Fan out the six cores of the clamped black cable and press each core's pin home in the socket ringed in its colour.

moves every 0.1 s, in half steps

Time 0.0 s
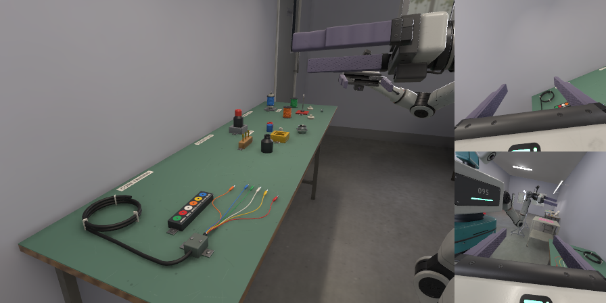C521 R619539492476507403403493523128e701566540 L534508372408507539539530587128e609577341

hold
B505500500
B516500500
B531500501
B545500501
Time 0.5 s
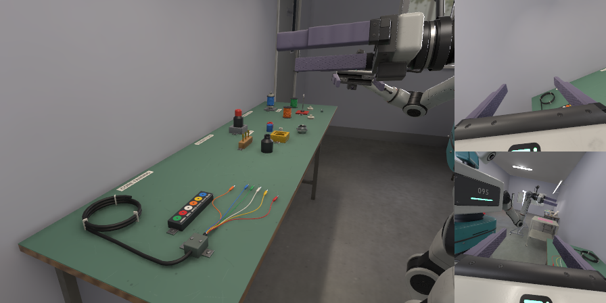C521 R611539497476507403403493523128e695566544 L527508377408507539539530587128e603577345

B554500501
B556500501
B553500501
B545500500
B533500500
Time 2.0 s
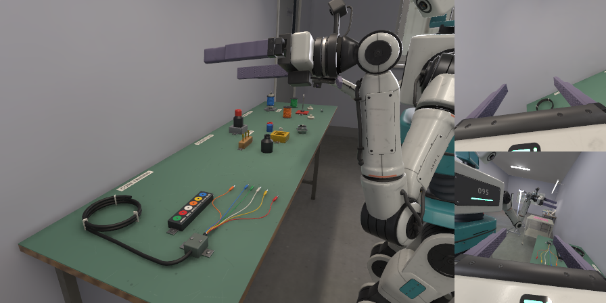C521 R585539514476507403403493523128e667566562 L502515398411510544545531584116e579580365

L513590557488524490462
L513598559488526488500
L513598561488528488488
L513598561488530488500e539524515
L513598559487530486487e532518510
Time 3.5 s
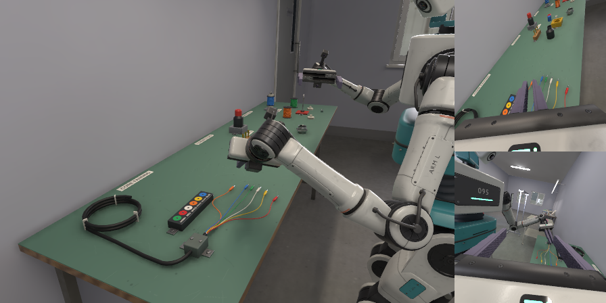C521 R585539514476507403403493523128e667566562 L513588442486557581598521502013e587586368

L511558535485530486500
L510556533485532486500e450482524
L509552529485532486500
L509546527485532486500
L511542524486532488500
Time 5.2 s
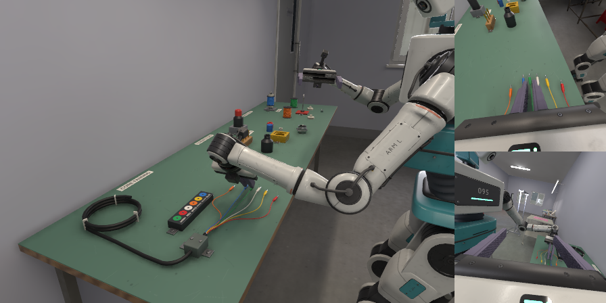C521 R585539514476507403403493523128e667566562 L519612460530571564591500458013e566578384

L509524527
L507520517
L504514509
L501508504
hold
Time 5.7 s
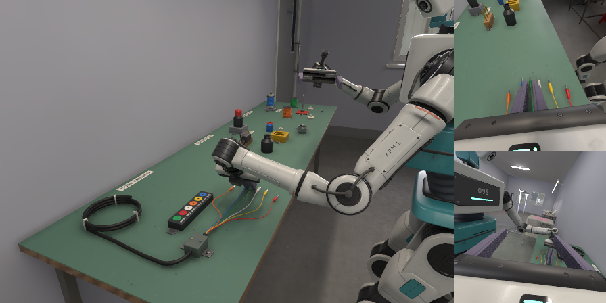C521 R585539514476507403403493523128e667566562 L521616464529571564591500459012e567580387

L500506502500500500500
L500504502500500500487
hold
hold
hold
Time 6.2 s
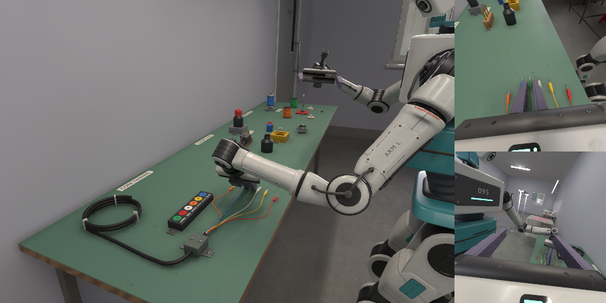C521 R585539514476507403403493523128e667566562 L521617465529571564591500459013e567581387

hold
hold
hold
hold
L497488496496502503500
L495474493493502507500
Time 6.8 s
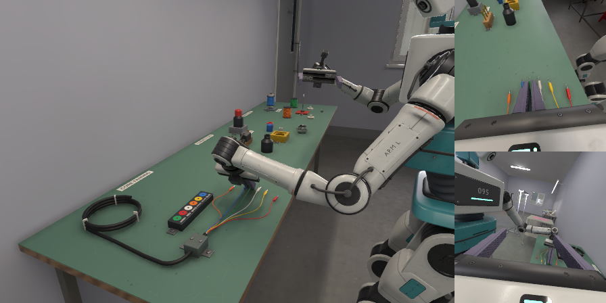C521 R585539514476507403403493523128e667566562 L521615464528572563591501458006e567580387

L489464486485506515500
L482462481475510521500
L475460474471510522500
L470462469471510522500e459452487
L463466464472510524500e457442478
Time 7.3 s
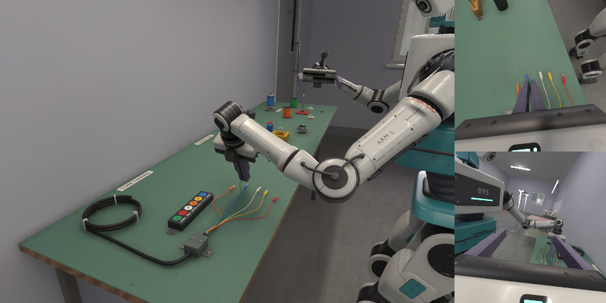C521 R585539514476507403403493523128e667566562 L514605458517589542586508449006e559571385

L458468459472510524500e462444483
L455472456474510523500e470450489
L451474454474510523500e471448489
L448478451472510524500e475454495
L446482449472510524500
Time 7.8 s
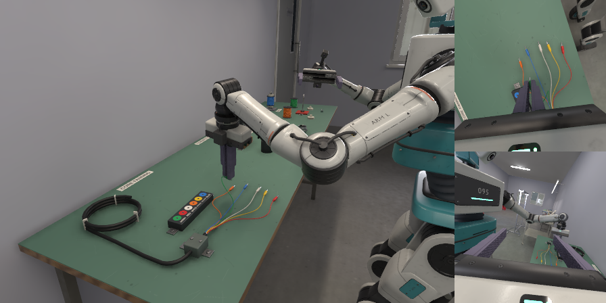C521 R585539514476507403403493523128e667566562 L501598445498599516578512439006e550557381

L446484449472510524500
L444486450472510524500
L444490450472510524500
L444494450472510524500
L446498449472510526500
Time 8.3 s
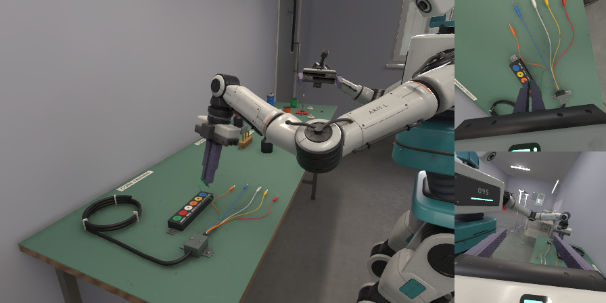C521 R585539514476507403403493523128e667566562 L485595431476597491569511428006e547550381

L448500453472510526500
L451506456472510524500
L454510460472510524500e498488490
L458512461472510524500
L463516464472510526500
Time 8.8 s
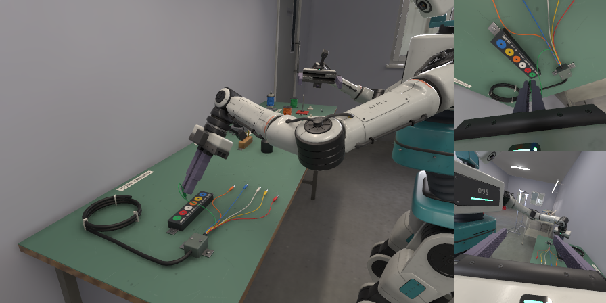C521 R585539514476507403403493523128e667566562 L472597419453583470560505420006e547548378

L471522473472510524500e503502493
L476526478473510521500e499494496
L483526485485506515500e497490496
L490528490
L495518495500500500500
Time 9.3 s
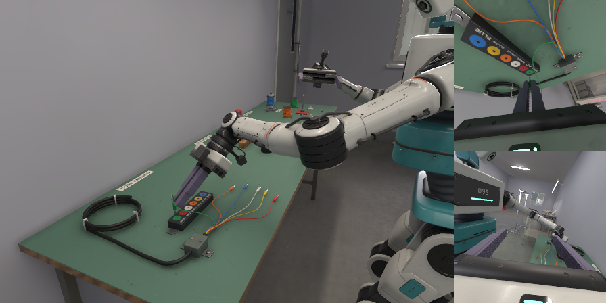C521 R585539514476507403403493523128e667566562 L467604415440570461555501416006e547547377

hold
hold
hold
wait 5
L504506499
L506510499
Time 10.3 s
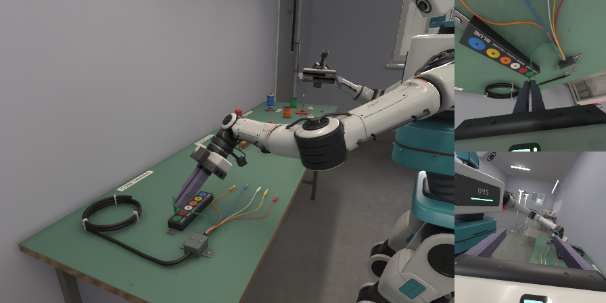C521 R585539514476507403403493523128e667566562 L467605415441571461555500416006e547548378

L504510499498500500500
L500508502
L500508502
L500506500
L500506498
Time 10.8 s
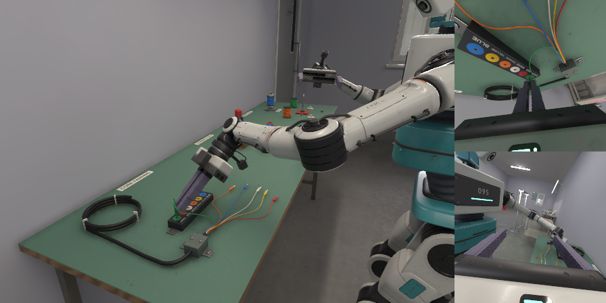C521 R585539514476507403403493523128e667566562 L468607415440570461555500416006e547549378

L500508500
hold
hold
hold
L500510500
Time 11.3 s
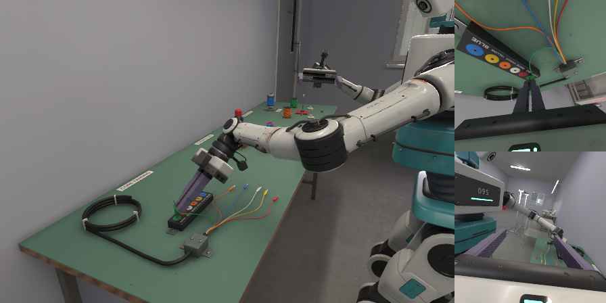C521 R585539514476507403403493523128e667566562 L468608415440570461555500416006e547549378

L502518500502500498500
L502526500503500495500
L504532499503500493500
L504536499
L506542499502502491500
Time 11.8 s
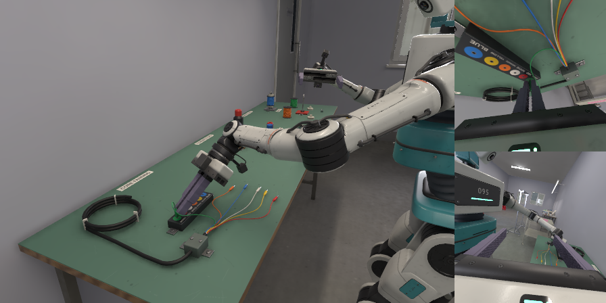C521 R586539514476507403403493523128e667566562 L468610415440570461555501417007e547550379

L506540499502502489500
hold
L502516500501500496500
L500504500500500498500
L500498500500500500500
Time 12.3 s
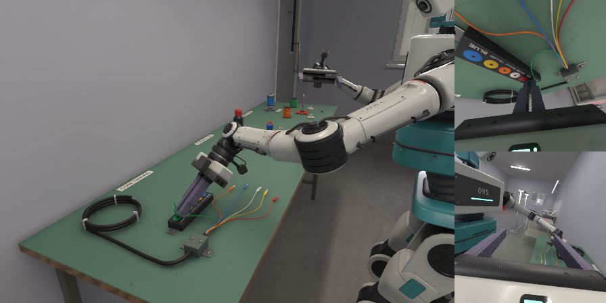C521 R585539514476507403403493523128e667566562 L468611415441571461555500416007e547550379

L500494500500500502500
L500492500
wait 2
L500496500
L500500500498500502510
L500500500498500500506
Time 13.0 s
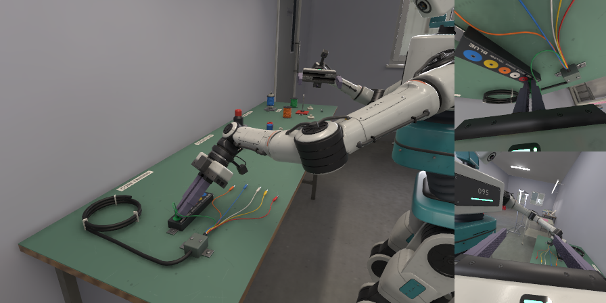C521 R585539514476507403403493523128e667566562 L468611415441571461555500416007e548550378

hold
hold
hold
hold
L500502500
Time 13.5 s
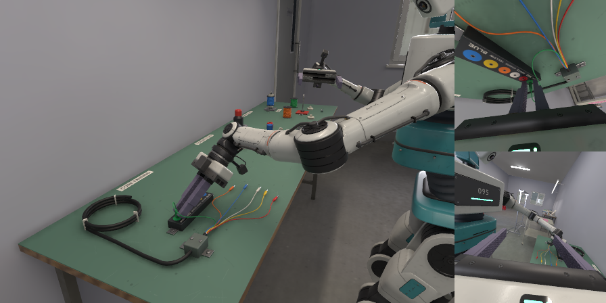C521 R585539514476507403403493523128e667566562 L468611415441570461555500416017e547550379

hold
hold
hold
L500500500502500500500
L500498500506500491500
L500494500513500481500
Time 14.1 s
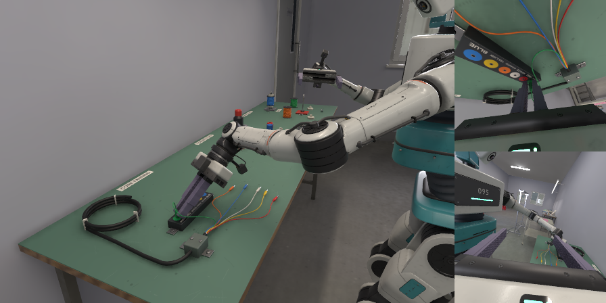C521 R585539514476507403403493523128e667566562 L468611415443573462555500416013e547550378

L500492500518500474500
L502490500521500470500
L500488502521500470500
L500490502521500470500
L500492502518500474500
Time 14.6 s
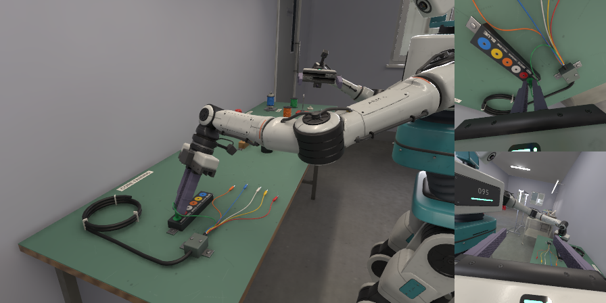C521 R585539514476507403403493523128e667566562 L468609415466591477555500416013e546545378

L500494500513500481500
hold
hold
hold
L500500500500500500487
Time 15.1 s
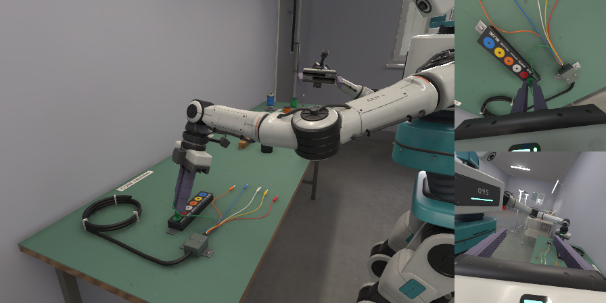C521 R585539514476507403403493523128e667566562 L468608415473595483555500416013e545543380

hold
L500500500
hold
hold
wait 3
L500510498500500498500
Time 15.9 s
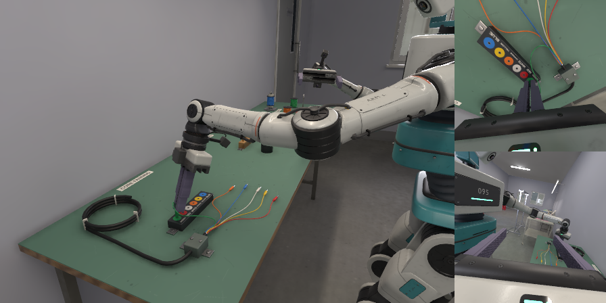C521 R585539514476507403403493523128e667566562 L468608415473595483555500416004e545543380

L499518496501500496500
L501526496
L501536496501500494500
L501542494
L501544494
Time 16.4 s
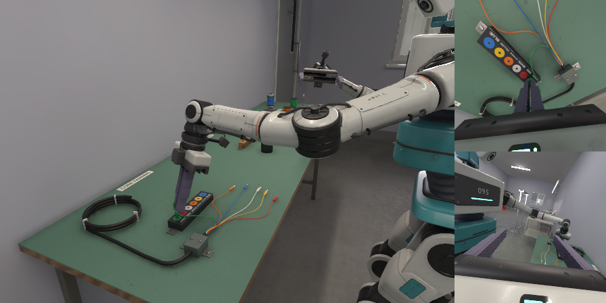C521 R586539514476507403403492523128e667566562 L468608415474595483555500416004e545543381

L501548494500500492500
L503546493
L501540494499500494500
L501532496500500498500
L501524496
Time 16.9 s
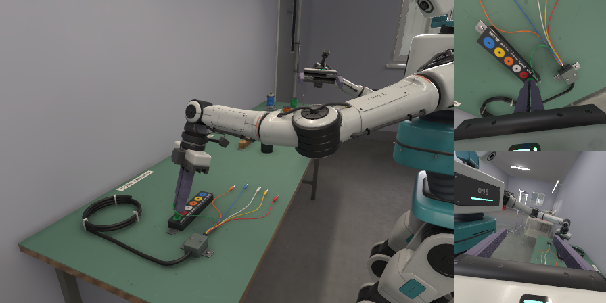C521 R586539514476507403403493523128e667566562 L468608415474595483555500417004e545543381

L502520498500500498500
hold
L500518498
hold
hold
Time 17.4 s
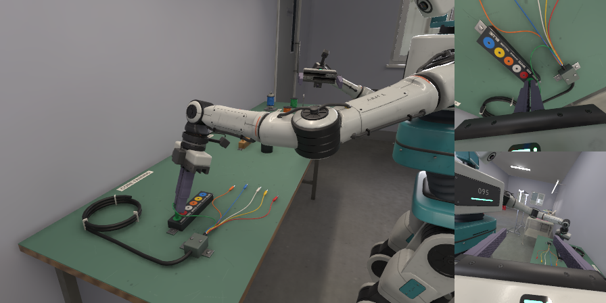C521 R586539514476507403403493523128e667566562 L468608415474595483555500417004e545543380

L500510498
L500502500500500500510
L500500500500500502508
hold
hold
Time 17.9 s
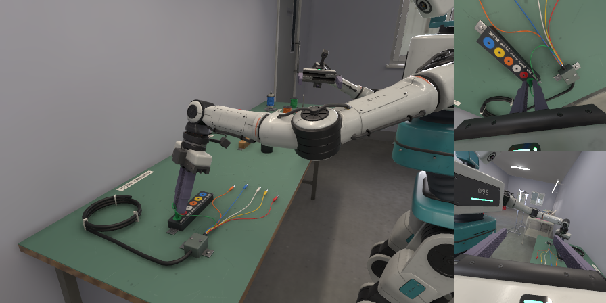C521 R585539514476507403403493523128e667566562 L468608415473595483555500417014e545543380

L500498502
L509480504502500498500
L520460508505498495500
L533454512514494487500
L546460516522490478500
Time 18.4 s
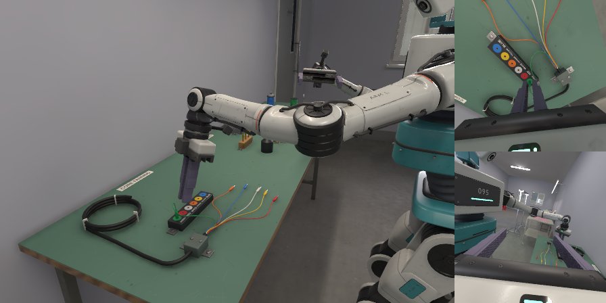C521 R585539514476507403403493523128e667566562 L474600417481597489558502418012e545541377

L557470520524488475500
L567478520524488475500
L575488522526488475500
L580494524526488475500
L584502525524488475500
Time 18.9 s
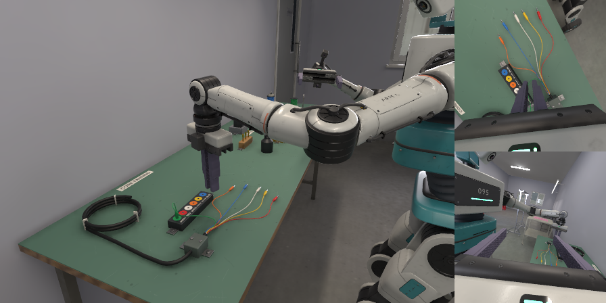C521 R585539514476507403403493523128e667566562 L494596423503599511568506427012e548541369

L586508527524488475500
L586514527526488475500
L584520527526490475500
L582524527526490475500
L578526526526488475500
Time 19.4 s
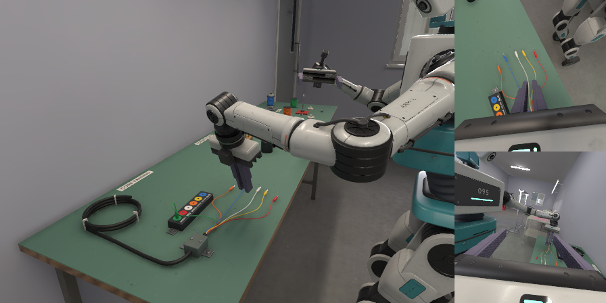C521 R585539514476507403403493523128e667566562 L517600430523591535576506436012e555543357

L570528526526488475500
L561530523526488475500
L551532521526488475500
L538532519524490477500
L523526514517492483500
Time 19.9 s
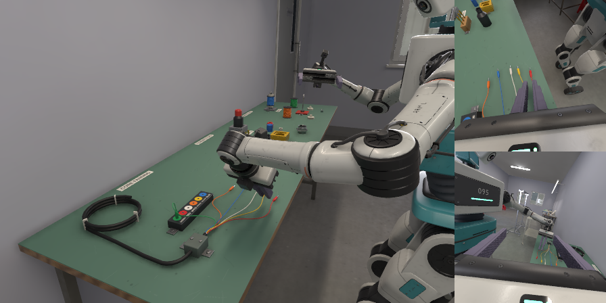C521 R585539514476507403403493523128e667566562 L531608436537573557584501445012e562546349

L514518510510496490500
L505510505
hold
hold
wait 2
L511508516e503512504
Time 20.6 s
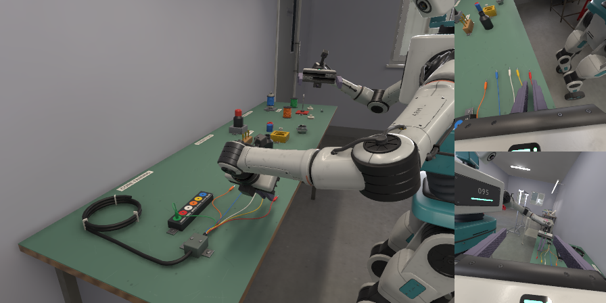C521 R585539514476507403403493523128e667566562 L532610437538571560584500446012e563548349

L522516532
L525522538500498500500
L520524533
L515522526
L511518516
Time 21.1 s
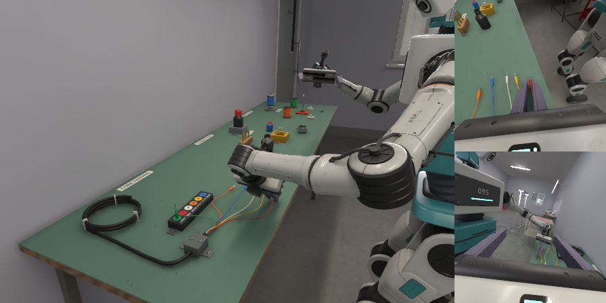C521 R585539514476507403403493523128e667566562 L537615445538571560585500447012e563552352

L506512509
L503508504
hold
hold
L500502500500500500488
hold
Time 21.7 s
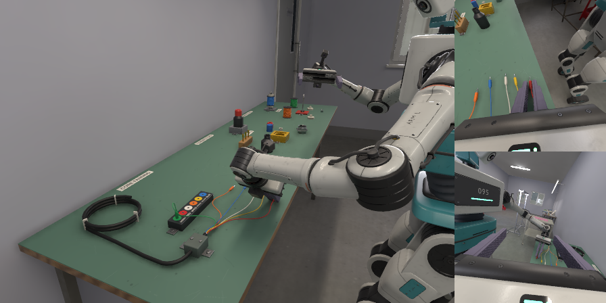C521 R585539514476507403403493523128e667566562 L538617447537571560585500447012e563554352

hold
hold
hold
hold
L496490499496500503500
L491476496491502508500
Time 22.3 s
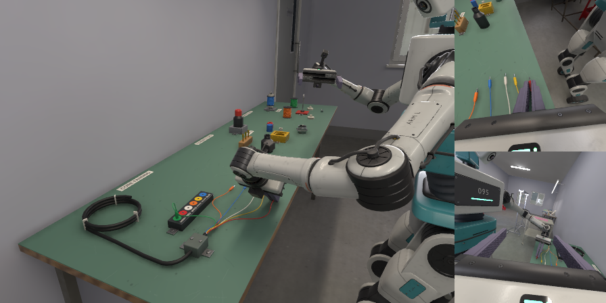C521 R585539514476507403403493523128e667566562 L538617446537571559585500447006e563553352

L484464493485506515500
L479460488478508522500
L469460486474508525500
L460462483474508525500
L454466482474508525500
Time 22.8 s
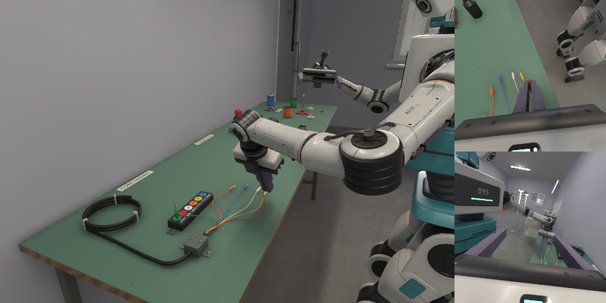C521 R585539514476507403403493523128e667566562 L532607444526586543581505441006e559547354

L447468479472506526500
L443470478472506526500
L439474477474508525500
L434478476474508525500
L432480474472508526500
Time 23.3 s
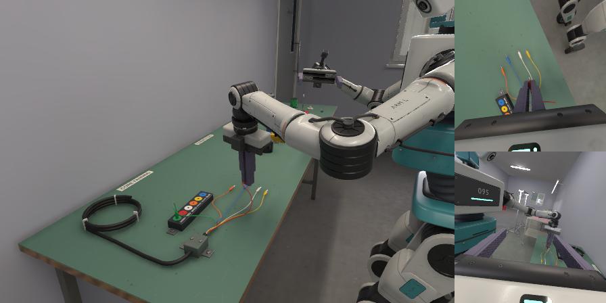C521 R585539514476507403403493523128e667566562 L517599438505598519575509434006e552544363

L430484474472508526500
L428486475474508525500
L428490473474506525500
L430492474475506527500
L432496476473508528500
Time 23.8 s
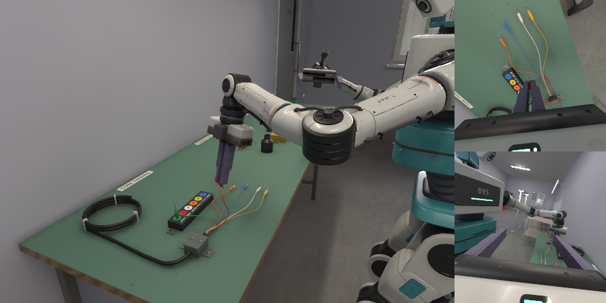C521 R585539514476507403403493523128e667566562 L497595431482598495568508427006e547542372

L434500476472508526500
L439506477474508525500
L443510478475508527500
L448512481475508527500
L454516484475508527500
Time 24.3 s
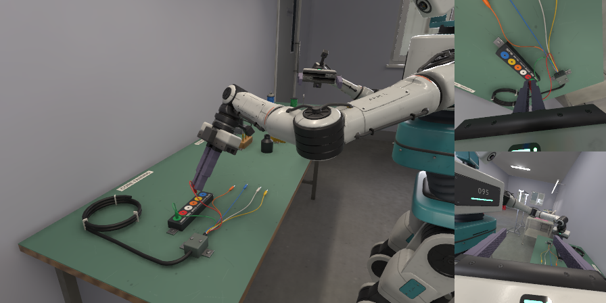C521 R585539514476507403403493523128e667566562 L478597424455585471560504420006e545543378

L463522485474508525500
L469524487476508523500
L480528492485504515500
L489530496493502507500
L496524499
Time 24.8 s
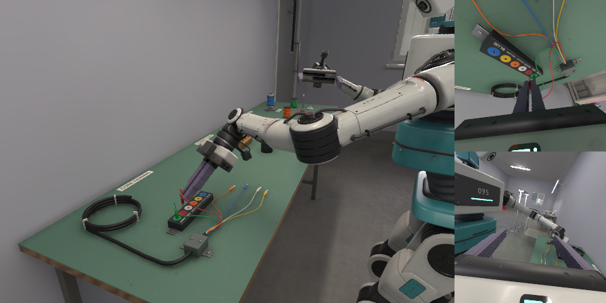C521 R585539514476507403403493523128e667566562 L471603421441570461555500417006e545547382

L498516500
L500512500
L502510500
L502508500
L500508500
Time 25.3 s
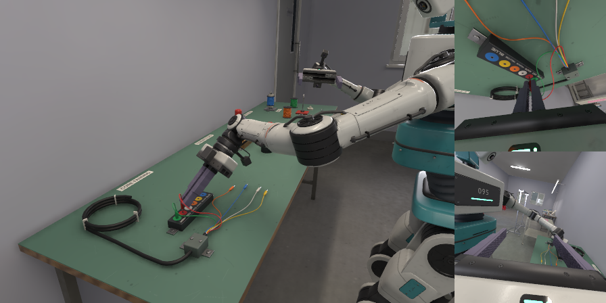C521 R585539514476507403403493523128e667566562 L471607421440570461555500417006e546548382

L500508500
L500506500
L500504500
L500504500
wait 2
L500510500502500498500
